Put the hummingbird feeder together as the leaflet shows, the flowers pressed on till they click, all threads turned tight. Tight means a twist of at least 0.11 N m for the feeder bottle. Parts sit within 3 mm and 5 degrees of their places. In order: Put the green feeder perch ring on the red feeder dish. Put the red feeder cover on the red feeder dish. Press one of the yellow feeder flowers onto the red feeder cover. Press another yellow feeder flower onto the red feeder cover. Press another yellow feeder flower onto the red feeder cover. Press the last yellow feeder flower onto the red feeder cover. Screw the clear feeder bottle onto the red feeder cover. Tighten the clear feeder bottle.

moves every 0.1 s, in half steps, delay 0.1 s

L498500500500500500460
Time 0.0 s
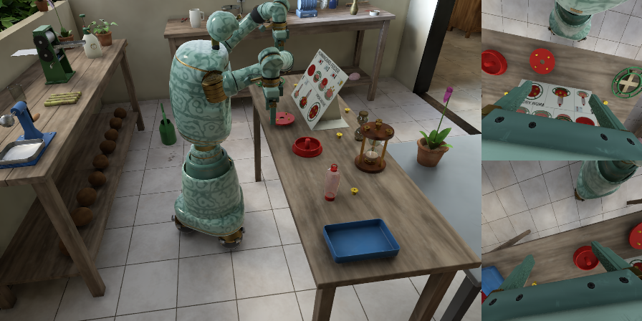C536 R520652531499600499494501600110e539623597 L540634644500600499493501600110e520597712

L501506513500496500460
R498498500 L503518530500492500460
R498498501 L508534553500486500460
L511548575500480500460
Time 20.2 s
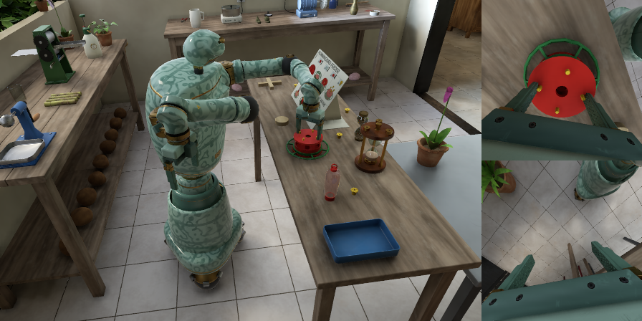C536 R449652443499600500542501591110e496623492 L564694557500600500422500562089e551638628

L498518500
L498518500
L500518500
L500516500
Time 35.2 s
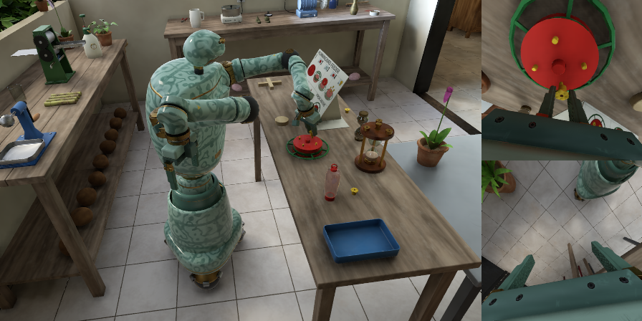C536 R449652443499600500542501591110e496623492 L571696566528594519444500583023e551630626

L500508502
L500512500
L500512500
L500514500
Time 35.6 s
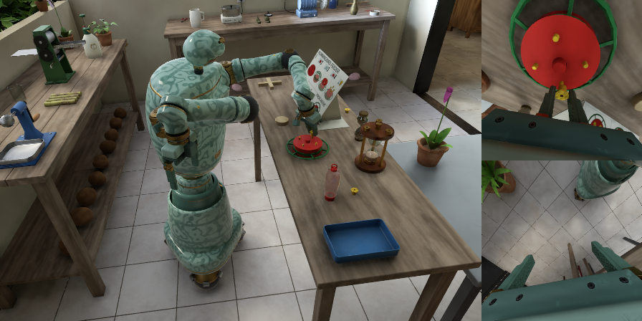C536 R449652443499600500542501591110e496623492 L571696566529594519444500583023e551630626

hold
hold
L500504502
L498496500
L497494497
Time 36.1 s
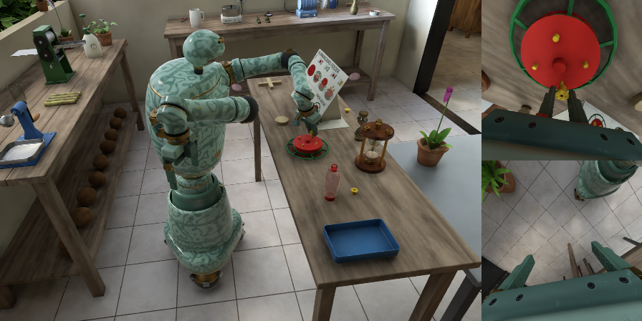C536 R449652443499600500542501591110e496623492 L571696566529594519444500583023e551630626

L496494493
L498500493
L499508498
L500512500
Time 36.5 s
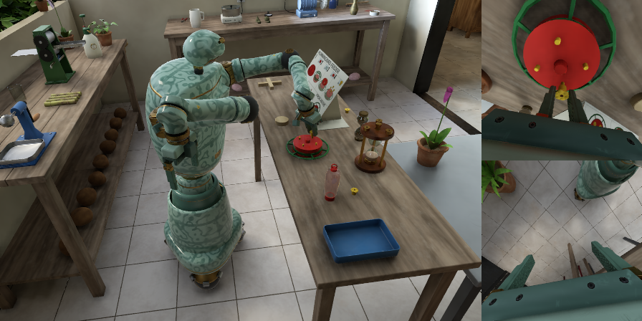C536 R449652443499600500542501591110e496623492 L571696565528594519444500583023e551630625

L500512502
hold
hold
L498500500
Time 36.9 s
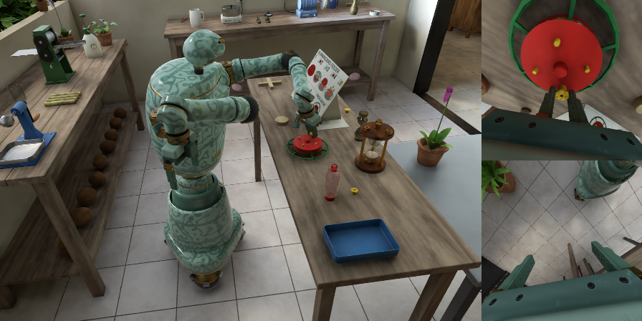C536 R449652443499600500542501591110e496623492 L571698565528594519444500583023e551631625

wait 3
L500508500
L500516500
L500520502
L500524502
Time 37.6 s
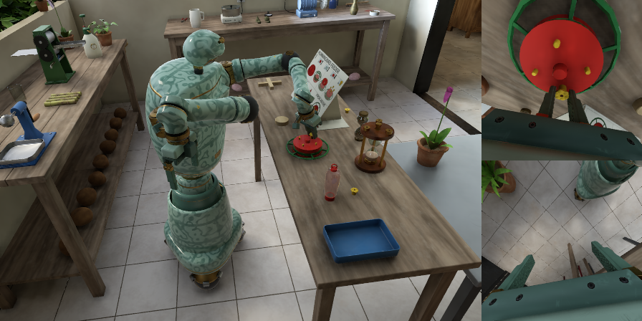C536 R449652443499600499542501591110e496623492 L571699565529594519444500583023e551632625

L500522502
L500516502
L500508502
L500500502
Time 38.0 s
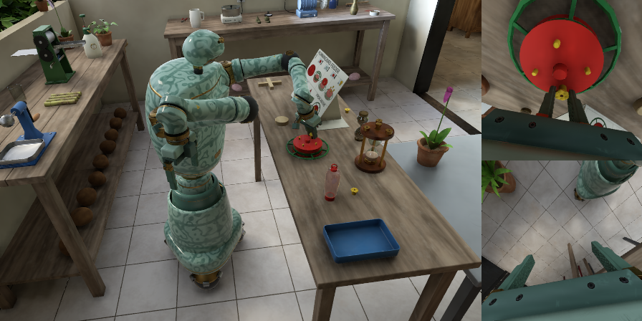C536 R449652443499600500542501591110e496623492 L571699565529594519444500583023e551632625

L500494502
L500490502
L498490500
L498494500
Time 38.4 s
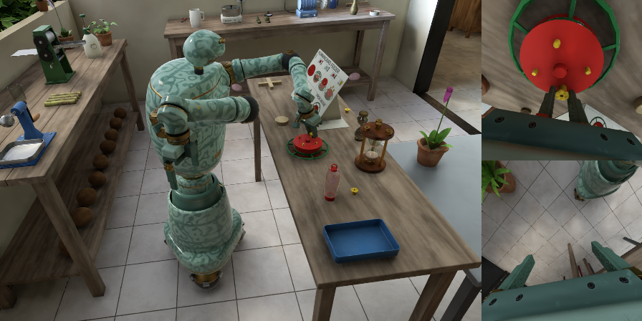C536 R449652443499600500542501591110e496623492 L571698565528594519444500583023e551631625

hold
hold
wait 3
L500504500
L500510500500500500515
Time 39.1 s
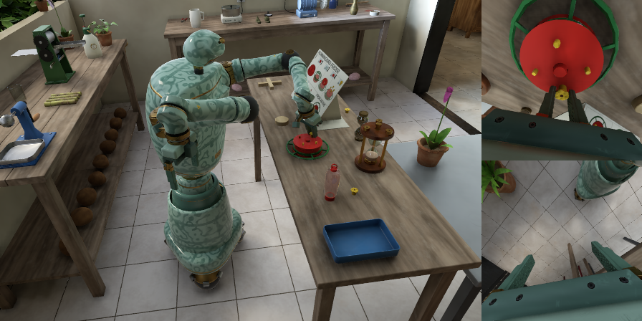C536 R449652443499600500542501591110e496623492 L571698565528594519444500583023e551631625

L498508500
hold
hold
L500496502
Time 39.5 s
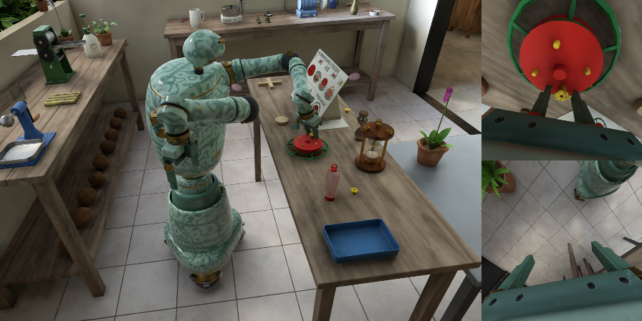C536 R449652443499600500542501591110e496623492 L571699565528594519444500583038e551631625

L500480502e499496504
L499460504498498500500
L495448521495488497500
L494450544491478496500
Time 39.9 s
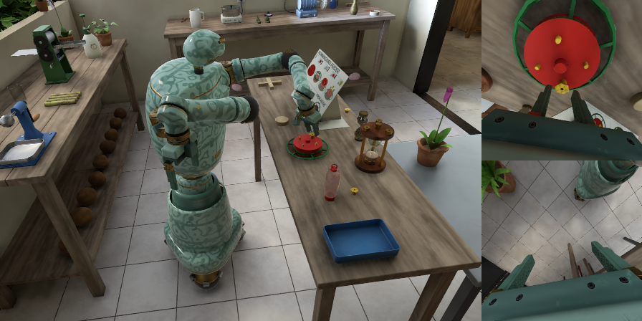C536 R449652443499600500542501591110e496623492 L571694566529594519443501582038e551630626

L494466558489472493500
L493482562487468493500
L492494568485464492500
L492498578485464494500
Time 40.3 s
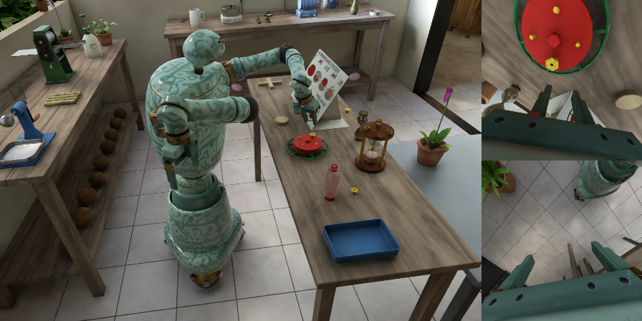C536 R449652443499600500542501591110e496623492 L570687577529594516428511568038e549627638

L491502590485464494500
L490504594485466494500
L489506596485466494500
L491506597487464495500
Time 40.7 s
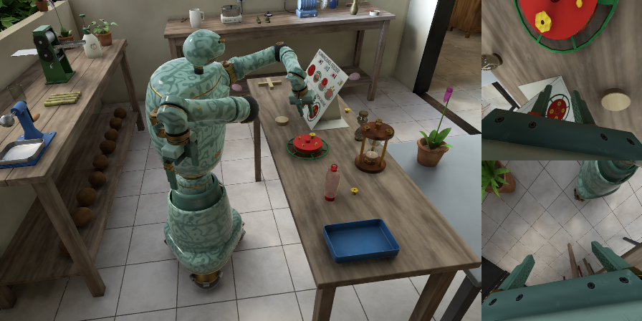C536 R449652443499600500542501591110e496623492 L568688596530595513414521546038e543631657

L491506597487464495500
L489506596487466495500
L489506598485466494500
L489506596485464494500
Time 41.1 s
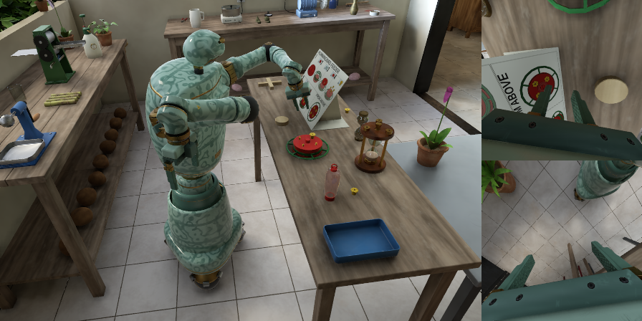C536 R449652443499600500542501591110e496623492 L567689616530595510406528520038e530636677

L489506598484464496500
L489504596486464497500
L489504596486464497500
L489506596486466497500
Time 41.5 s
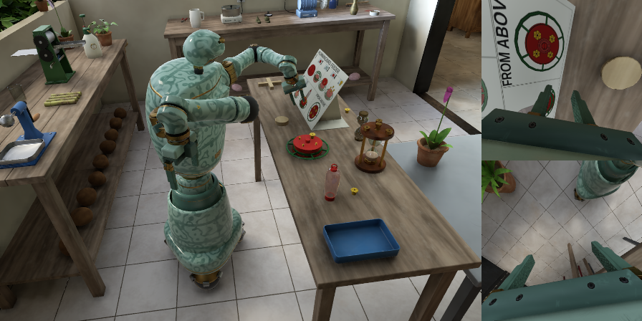C536 R449652443499600500542501591110e496623492 L565690636531595507405531492038e511642692

L489506596484466496500e410526534
L489506596484464496500e414530525
L490506594484466496500e422528516
L491506597484466498500e425522511
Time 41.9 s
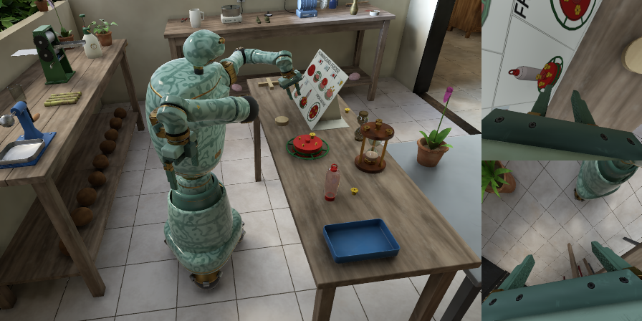C536 R449652443499600500542501591110e496623492 L563692656531595504412531465038e492647699

L491504597484466498500e439520506
L494504595486464499500e450520502
L500504595486464499500e463518499
L504504594486464499500e476514498
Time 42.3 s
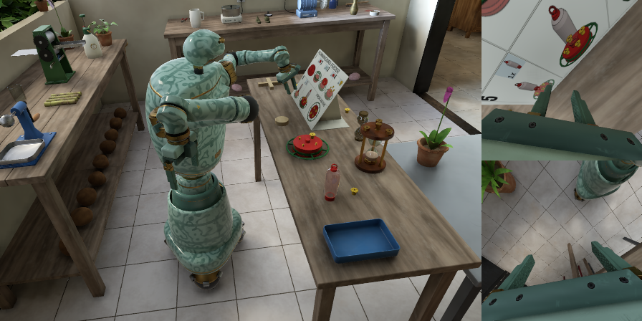C536 R449652443499600500542501591110e496623492 L562693676532595501424526441038e479652701

L511502593484464498500e488512497
L515502592484466498500e502508499
L519500591484466498500e513504499
L526500590486466499500e523498499
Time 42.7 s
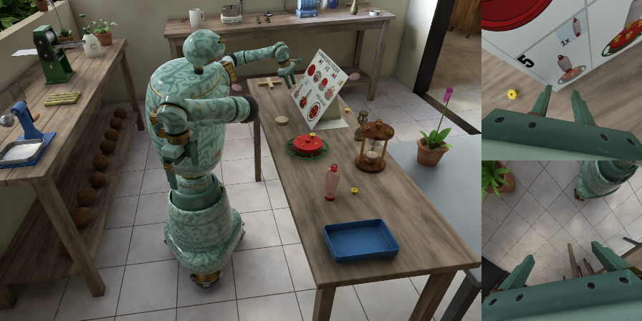C536 R449652443499600500542501591110e496623492 L565694696532595498442518421038e476655700

L532500590485464501500e535494498
L534500588485464501500e548492497
L535498586484466500500e555488495
L534498582485468501500e560484492
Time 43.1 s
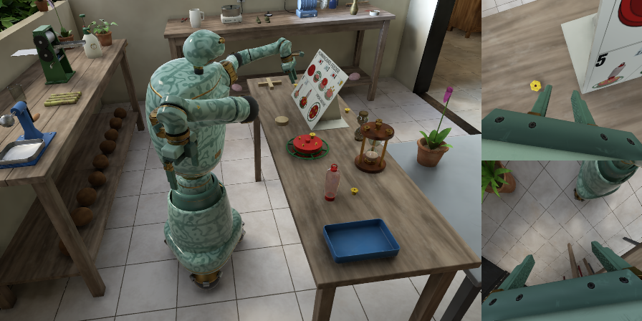C536 R449652443499600500542501591110e496623492 L571694715533594495464508407038e483654700

L528498564490474500500
L520498544494482501500
L513496524498490500500
L505498512
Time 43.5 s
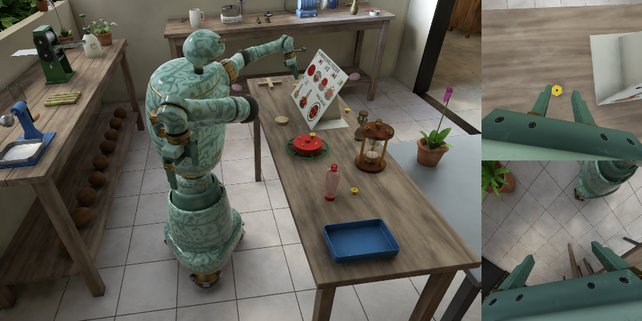C536 R449652443499600500542501591110e496623492 L577694727533594493480500402038e494650698

hold
L500498502500500500500
hold
hold
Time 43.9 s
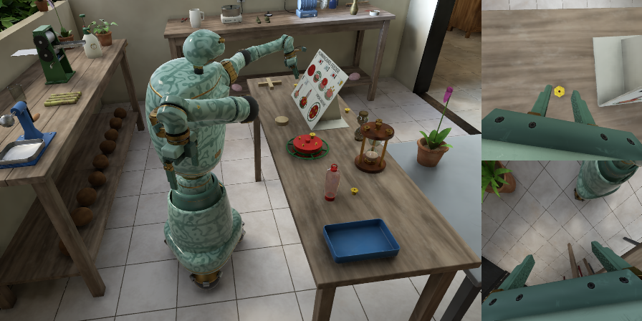C536 R449652443499600500542501591110e496623492 L577694728533594493481500402038e495650698

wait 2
L498520501
L496542501
L493556502
L496556501
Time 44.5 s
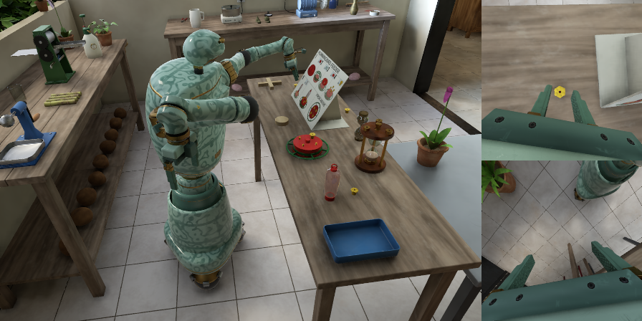C536 R449652443499600500542501591110e496623492 L577698728533594493481500402038e495650698

L498546501
L500532500
L498516500
L498504500
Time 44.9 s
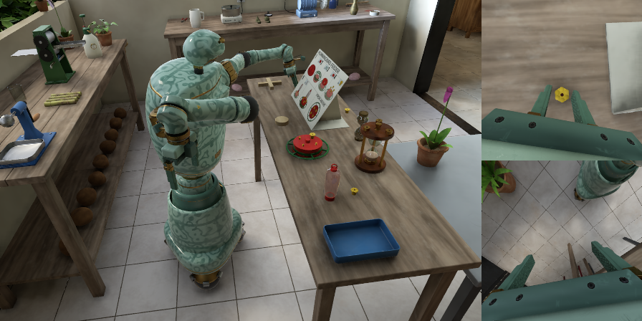C536 R449652443499600500542501591110e496623492 L576708728533594493480500402038e494652698

hold
L500498500500500500462
hold
hold
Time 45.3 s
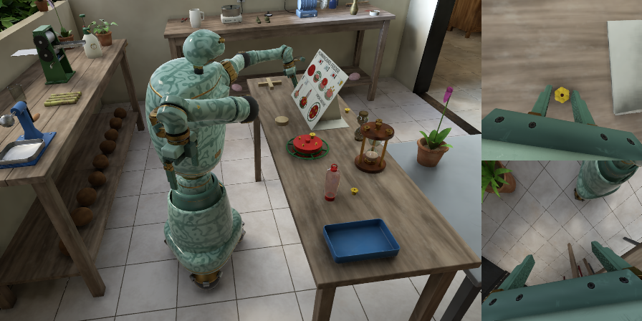C536 R449652443499600500542501591110e496623492 L576709728533594493481500402024e494653698

hold
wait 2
L498478500e496506499
L495458495e489502502
L485446470
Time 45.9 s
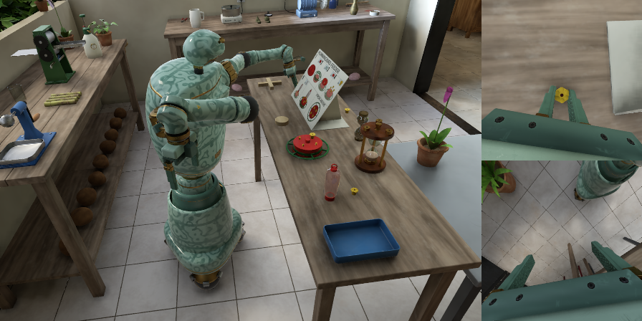C536 R449652443499600500542501591110e496623492 L576707728533594493480500402023e494653698

L471444442
L459452420
L452464408e431514506
L452476400e438520502
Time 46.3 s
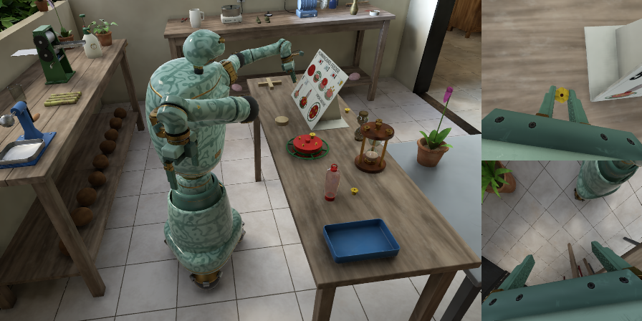C536 R449652443499600499542501591110e496623492 L571696718534594494481501402023e484654700

L454482399500500502500e451518499
L460484394e459512498
L466486393e476506498
L473490391e490508498
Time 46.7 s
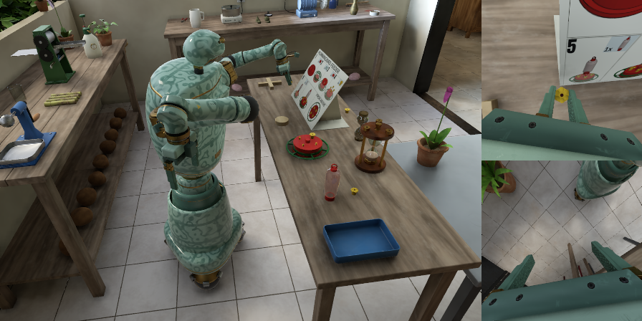C536 R449652443499600499542501591110e496623492 L562692697534594495481501402023e473657700

L481488391e504504499
L486490388e518500500
L491492385e531500501
L497492384e547492501
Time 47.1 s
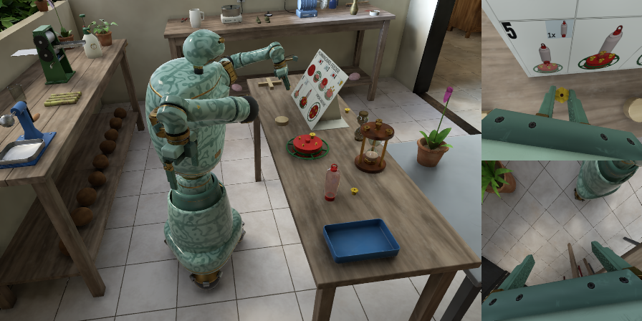C536 R449652443499600499542501591110e496623492 L557689675534594494481501402023e473658700

L500494387e562486498
L502494387e573478497
L503494385500500500500e584474491
L501494385
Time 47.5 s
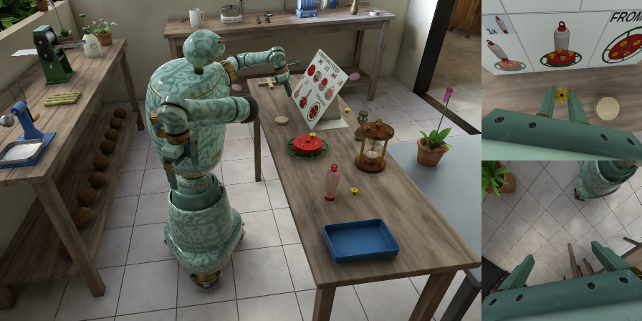C536 R449652443499600499542501591110e496623492 L557688652533594494481500402023e485655700

L502492387
L503492385
L501492385
L501494385498500500500
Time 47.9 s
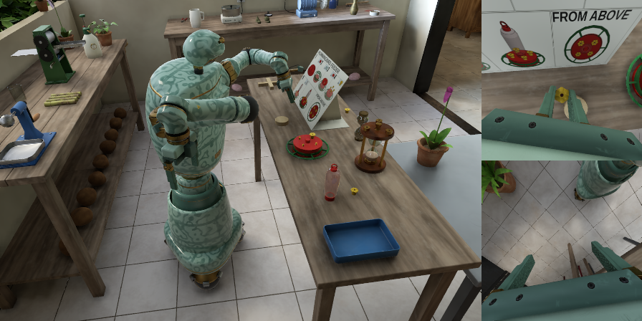C536 R449652443499600499542501591110e496623492 L557686628534594494481501402023e505645695

L500494387
L501492385e597438412
L501492385e591444403
L501492385e583452394
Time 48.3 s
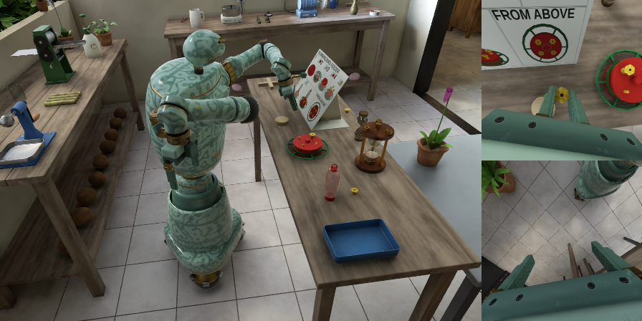C536 R449652443499600499542501591110e496623492 L557685605534594494481501402023e527632680

L501494385e572462390
L501496385e562468385
L500502387
L501516393
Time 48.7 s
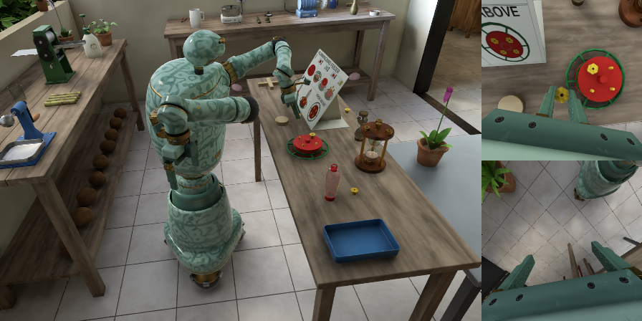C536 R449652443499600499542501591110e496623492 L557684582533594494481501402023e542624657

L501532408
L501540443
L500538475
L501526496
